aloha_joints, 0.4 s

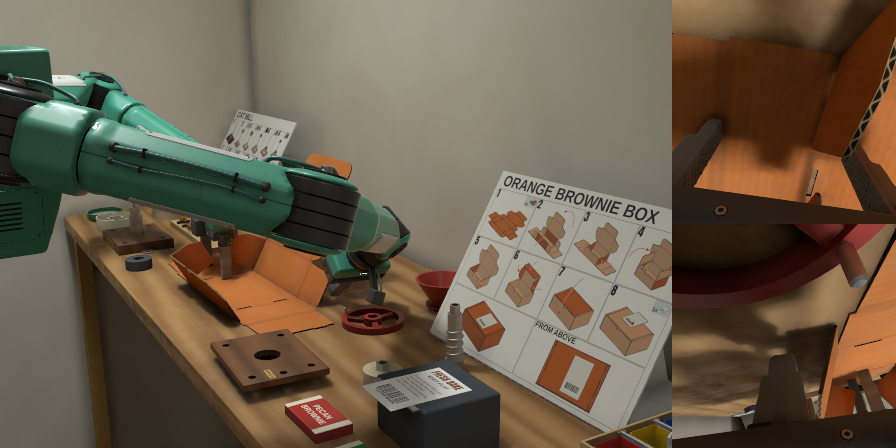R joints 72 33 -96 78 -55 47 -67, 636 -49 25, -8 73 -68, -100 -3 8, 0. L joints 85 50 -111 113 -104 68 -113, 500 242 15, 1 0 -100, 2 -100 0, 100. Torso joints 714. Base. Camera -32 -1345 521, 45 86 -24, 88 -47 -3
[1.489, 0.879, -1.945, 1.973, -1.813, 1.190, -1.969, 0.91, 1.261, 0.568, -1.671, 1.363, -0.956, 0.827, -1.165, 0.00, 0.714, 0.000, 0.000, 0.000]

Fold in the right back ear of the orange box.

[1.478, 0.872, -1.953, 1.963, -1.826, 1.183, -1.962, 0.91, 1.308, 0.683, -1.758, 1.641, -1.115, 0.644, -1.024, 0.00, 0.714, 0.000, 0.000, -0.001]
